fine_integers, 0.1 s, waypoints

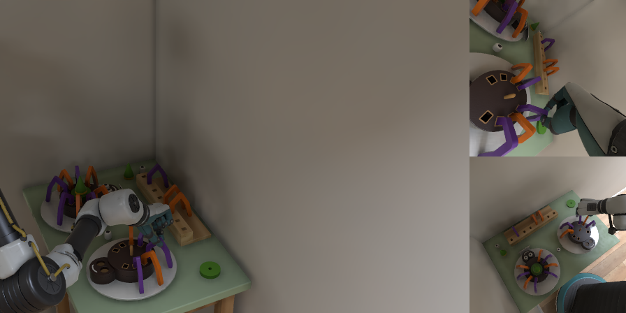R 365 -408 113, 18 -36 -92, 94 33 5, 0, tips 15 36 124, 16 56 125, 6 45 63, -10 43 56, -22 42 50. Base. Camera -668 -1060 1156, 77 35 -54, 45 -89 7
36518,-40777,11316,16106,22447,-2754,0,1494,3607,12391,1608,5611,12500,649,4485,6289,-1010,4312,5572,-2204,4193,5049,0,0,0

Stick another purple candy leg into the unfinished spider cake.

36469,-40750,10694,15968,22476,-2846,93,1603,4652,12061,1801,4654,12199,643,4428,6301,-1042,4254,5595,-2098,4016,5213,1,2,3
